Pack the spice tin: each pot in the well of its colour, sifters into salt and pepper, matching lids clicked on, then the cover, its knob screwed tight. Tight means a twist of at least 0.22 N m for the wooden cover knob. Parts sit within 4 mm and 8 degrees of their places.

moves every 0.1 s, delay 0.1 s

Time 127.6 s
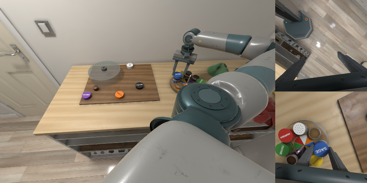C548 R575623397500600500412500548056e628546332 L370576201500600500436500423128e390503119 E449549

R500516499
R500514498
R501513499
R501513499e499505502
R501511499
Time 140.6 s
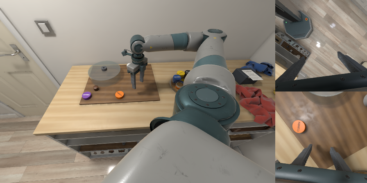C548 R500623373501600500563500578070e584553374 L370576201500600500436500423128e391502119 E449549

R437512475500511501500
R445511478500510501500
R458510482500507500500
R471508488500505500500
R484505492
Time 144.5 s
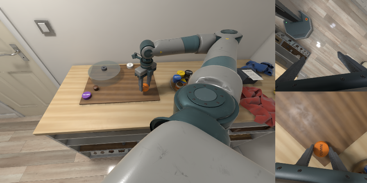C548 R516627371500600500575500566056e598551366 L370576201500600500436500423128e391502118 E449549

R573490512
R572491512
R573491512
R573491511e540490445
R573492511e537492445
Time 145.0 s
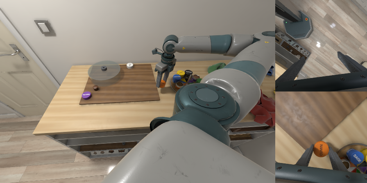C548 R544623376499600500576501565056e620545344 L370576201500600500436500423128e390502119 E449549

R572493511e531495449
R567494511500501499500
R560495509
R546498507
R533499505
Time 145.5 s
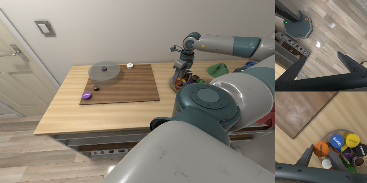C548 R570622380500600499576501565056e632543325 L370577201500600500436500423128e390502119 E449549

R519500502
hold
hold
hold
hold
hold
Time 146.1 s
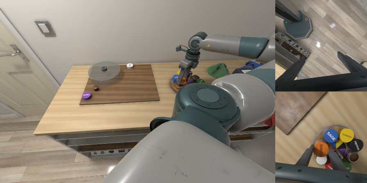C548 R576622381500600500576500565056e634542320 L370577201500600500436500423128e390502119 E449549

hold
hold
R500499499
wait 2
R499506499
R499514499
R499519499
R500519499e499504503
R501517499e500505501
R501515499
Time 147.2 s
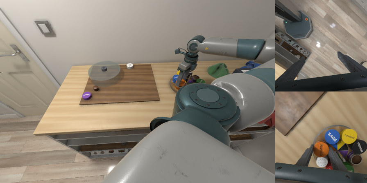C548 R576627381500600499576500565056e633543321 L370577201500600500436500423128e390502119 E449549

R500513499
R500513499
R500510500
R500509500
R500504500
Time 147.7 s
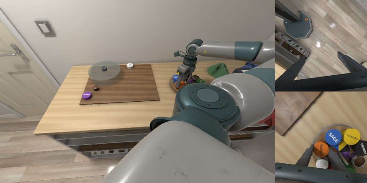C548 R576630381501600500576500565056e633543323 L370576201500600500436500423128e390502120 E449549

R500498500
R500494500
R500491500
R500491499
hold
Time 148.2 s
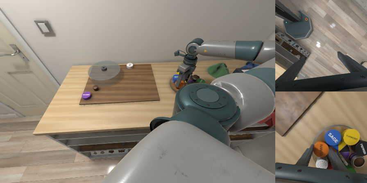C548 R576629381500600500576500565056e633543321 L370576201500600500436500423128e390502119 E449549

hold
hold
hold
R501503500
R501506499500500500518
R500507499
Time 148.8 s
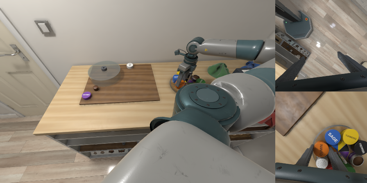C548 R576628381500600500576500565056e633543321 L370576201500600500436500423128e390502119 E449549

R500504499
hold
R501498499
R500487499e503502495
R497476499e501501498
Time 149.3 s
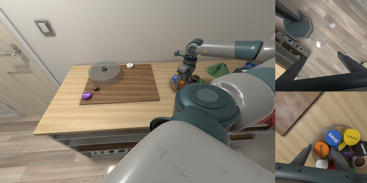C548 R576630381500600500576500565074e633543322 L370576201500600500436500423128e390502119 E449549

R478473496e496503509
R458476494500500500496
R440484491
R431490491
R428494490
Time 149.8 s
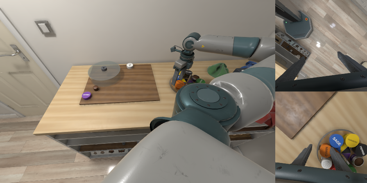C548 R566622380500600500576500565070e631543327 L370576201500600500436500423128e390502119 E449549

R427496490
R427497489500501501500
R427498489
R427499489
R426499489
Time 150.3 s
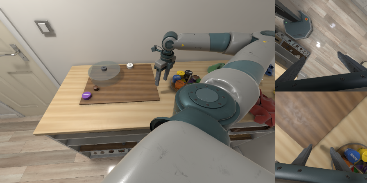C548 R538620377500600500577500564070e617546348 L370576201500600500436500423128e390502119 E449549

R426500489
R426500489
R427501489500501500500
R427501489
R427501489e425511538
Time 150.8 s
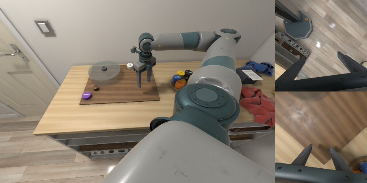C548 R509620373500600500577500564070e594551369 L370576201500600500436500423128e391502119 E449549

R427501489e423507533
R427502489e423507527
R427502490e422507522 Le499500501
R427502490
R427504489
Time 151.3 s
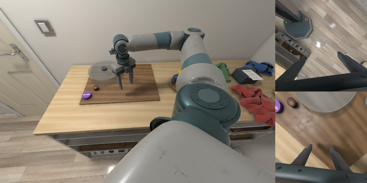C548 R481621370501600500578500563070e564555382 L370576201500600500436500423128e391502118 E449549

R427503490501501501500
R427504489
R427505490
R427506489
R427507490
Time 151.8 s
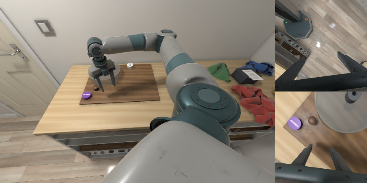C548 R452623366501600500578499562070e534557385 L370576201500600500436500423128e391502118 E449549

R429508490e429504488
R434509491
R441510492
R455511494500501501500
R470511496
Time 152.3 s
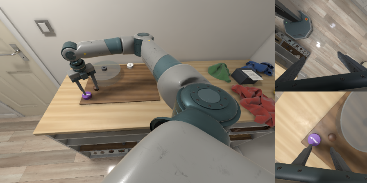C548 R425626363501600500578499562070e508559381 L371576201500600500436500423128e391502118 E449549

R484508498
hold
hold
hold
hold
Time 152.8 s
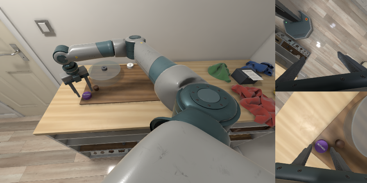C548 R417629362501600500579500562070e500561379 L371576201500600500436500423128e391502118 E449549

hold
hold
R502499501
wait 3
R502508500
R503516500
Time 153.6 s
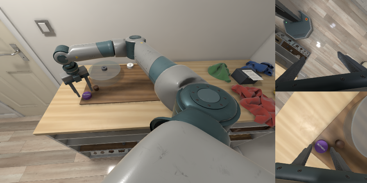C548 R417629362500600500579500562070e500561379 L371576201500600500436500423128e391502118 E449549

R503523500
R502523501
R502517500
hold
hold
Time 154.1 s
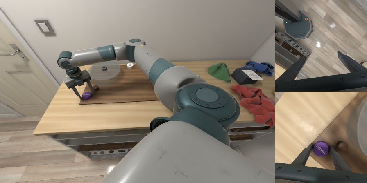C548 R417637362500600500579500562070e501565378 L371576201500600500436500423128e391502118 E449549

R501501500501500500460
R502500500500500500460
R501500500500500500460
R502499500500500500490
R501497500500500501490
R502486500500500500490
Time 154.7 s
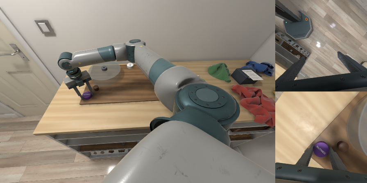C548 R417638362500600500579500562056e501566378 L371576201500600500436500423128e391502118 E449549

R505474501
R521466506500500500500
R540465512
R559471517
R569477519
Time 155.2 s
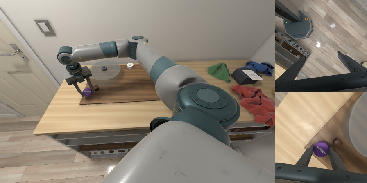C548 R420631363500600500579500562056e506561380 L371576201500600500436500423128e392502118 E449549

R573483520
R574487520e571491509
R574489520e572491505
R575491520e573491501
R575492520e575491498
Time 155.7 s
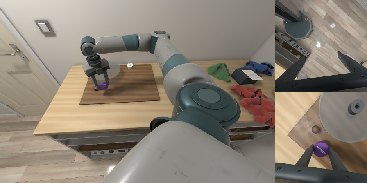C548 R448623371500600500579500562056e533558385 L370577201500600500436500423128e391503118 E449549

R575492520
R575492519
R575492519
R575494518
R575495519500501499500
